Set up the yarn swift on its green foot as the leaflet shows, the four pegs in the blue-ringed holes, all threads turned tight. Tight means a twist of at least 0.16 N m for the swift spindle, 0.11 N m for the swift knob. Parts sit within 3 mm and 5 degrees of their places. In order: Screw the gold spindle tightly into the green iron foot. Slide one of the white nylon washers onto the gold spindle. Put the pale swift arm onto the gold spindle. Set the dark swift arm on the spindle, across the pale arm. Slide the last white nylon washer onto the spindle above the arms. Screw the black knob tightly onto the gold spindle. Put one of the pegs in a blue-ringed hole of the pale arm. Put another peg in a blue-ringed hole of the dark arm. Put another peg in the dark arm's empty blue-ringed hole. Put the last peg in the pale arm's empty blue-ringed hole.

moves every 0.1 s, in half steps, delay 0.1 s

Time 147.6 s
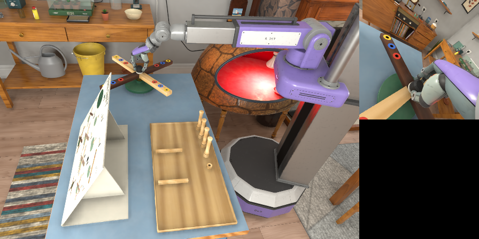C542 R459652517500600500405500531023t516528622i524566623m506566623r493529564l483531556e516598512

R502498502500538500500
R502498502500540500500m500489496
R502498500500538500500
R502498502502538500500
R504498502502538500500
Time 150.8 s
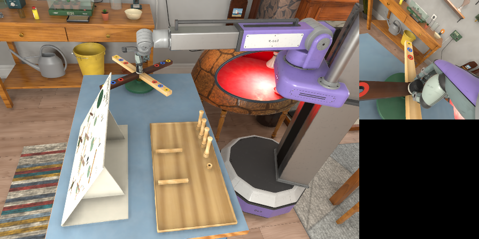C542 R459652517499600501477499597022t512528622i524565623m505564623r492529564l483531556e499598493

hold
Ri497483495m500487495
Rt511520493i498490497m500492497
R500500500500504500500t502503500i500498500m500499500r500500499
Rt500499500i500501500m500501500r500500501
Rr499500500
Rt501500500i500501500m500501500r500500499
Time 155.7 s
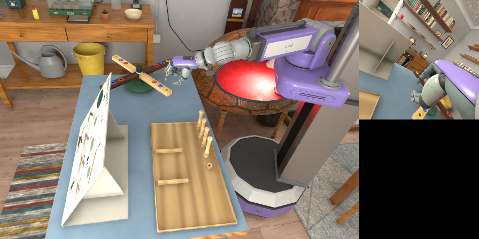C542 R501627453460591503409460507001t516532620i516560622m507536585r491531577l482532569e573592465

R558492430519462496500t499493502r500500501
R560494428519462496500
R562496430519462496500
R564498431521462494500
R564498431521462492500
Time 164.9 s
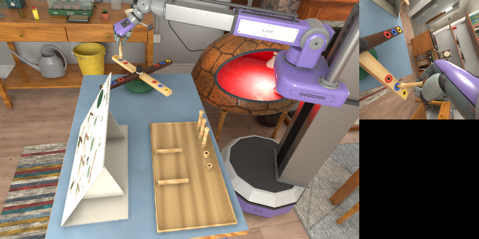C542 R432636545473592528426499433000t515539622i516563622m507532570r492528565l483531557e494586546

R500508502
R498508504
R498506502
R500506502
R502508500t500512495
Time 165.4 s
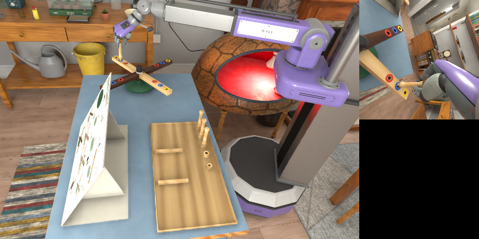C542 R431637545473592528426499433000t517539622i516563622m507532570r492528565l483531557e493588547

hold
hold
hold
R502500502
R502496504
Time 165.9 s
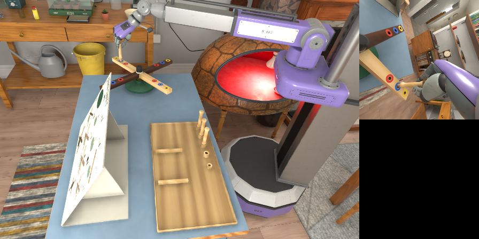C542 R431638545473592528426499433000t516540622i516563622m507532570r492528565l483531557e493588547

R503492508
R503492508
R503498506
R502504502
R502506502
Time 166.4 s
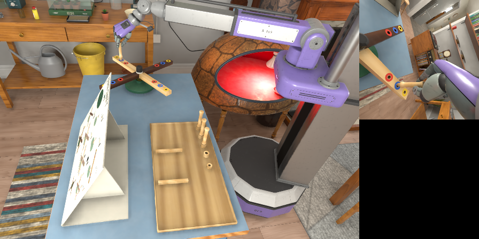C542 R431637546473592528426499433000t516540622i516563622m507532570r492528565l483531557e493588548

R502506500
hold
hold
hold
R502492502
R502486502
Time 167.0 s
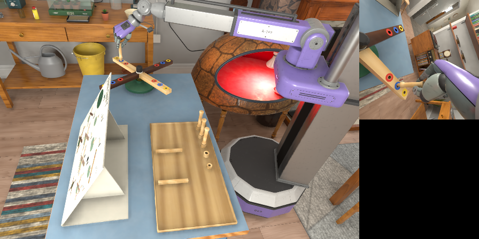C542 R431638546473592528426499433000t516540622i516563622m507532570r492528565l483531557e493588547

R502484502
R504488500
R504492500
R502496500
hold
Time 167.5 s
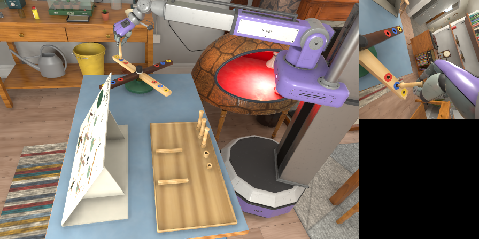C542 R431635546473592528426499433000t516540622i516563622m507532570r492528565l483531557e493586547

hold
hold
R504500500
R508500499502500498500
R510502497502500496500
R506504497
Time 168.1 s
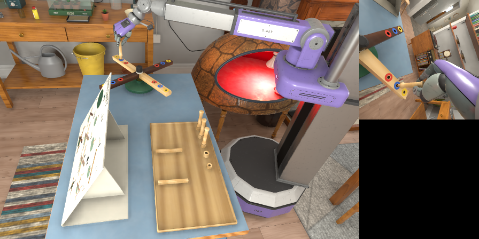C542 R432635546474592529426500433000t516540622i516563622m507532570r492528565l483531557e493586547

R500506500
R498506502
R498506502
R500508502
R502508500
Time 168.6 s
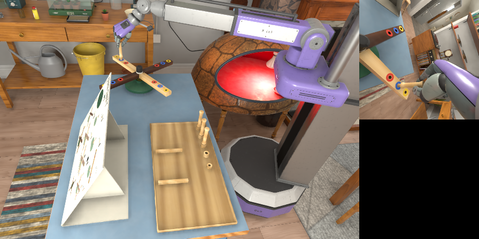C542 R432637546474592529426501433000t516540622i516563622m507532570r492528565l483531557e492587547

hold
R502502500
hold
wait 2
R502502500
R502508500
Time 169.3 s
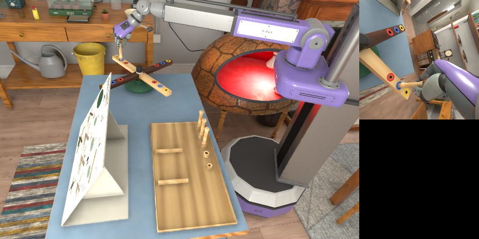C542 R432638546474592529426501433000t516540622i516563622m507532570r492528565l483531557e492588547

R502512502
R504512502t500508497i501492499
R504510502t500502499i500498499r500500499
R502510500t500499500i500500499r500500499
Ri500500499r499500500
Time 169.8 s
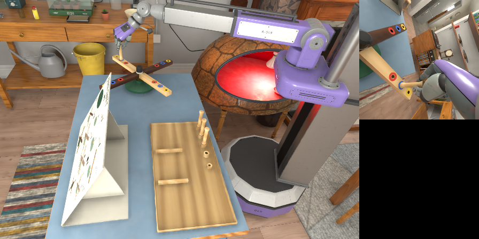C542 R432641546474592529426501433000t515538622i515564622m507532570r492528565l483531557e492590547

Rt500499500i500501500r499500500
Ri500501500r500500499
Rt500497500i500504500r500500499
Rt500490500i500509500m500500505r500500503l500500502
Rt500484500i500513500m500502511r500500505l499500509
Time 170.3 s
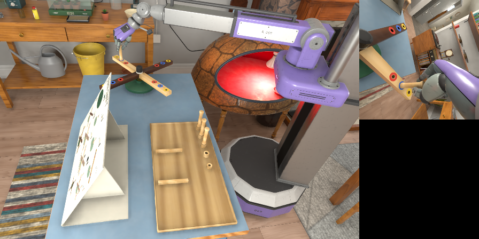C542 R432641546474592529426501433001t515534622i515568623m507532571r492528566l483531557e492590547

Rt500486500i500511500m500502508r499502508l500500507
Rr500501506l500501509
Ri500501500m499503507l500501506
R504490496m499502507r500501503l500501506
R509474491i500498500m500501503r499501502l500501502
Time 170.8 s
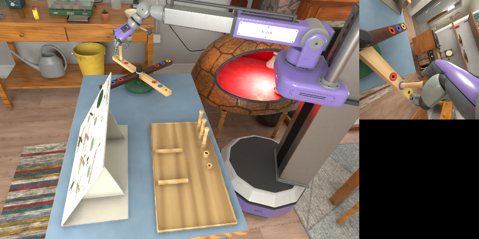C542 R432641546474592529426501433021t515521622i515578623m506535584r492530575l482531568e492590546

R514456483i500498500m500501503r499501502l500501502
R517442478i500497500r500501502l500501502
R531444459502500502500
R551456437502498504500
R569474419499496506500
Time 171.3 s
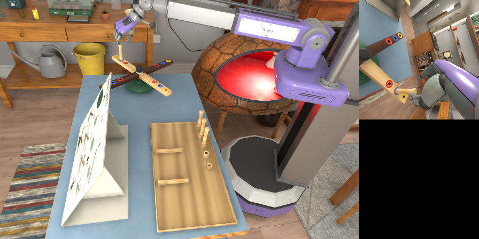C542 R438629537473591530426500432021t515520622i516575623m506536587r492531578l482532570e499580538

R576484412499496506500i500501500
R578492412499496506500t500504500i500498500
R578496412t500505500i500496500
R578498412498496502500
R578500412498496500500i499496500
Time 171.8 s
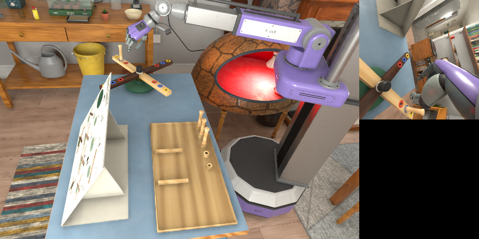C542 R456626514468590529429497430015t515524622i516572623m506536587r492531578l482532570e520580520

R578502412498496498500t500504499i500497500m500500499r500500499l501500500
R578502412t499500500i499500500m499500500
R578502410498496498500i500499500m499500500
R578502410498496498500t500499500m500500501l500500501
R578504412498496496500t500499500
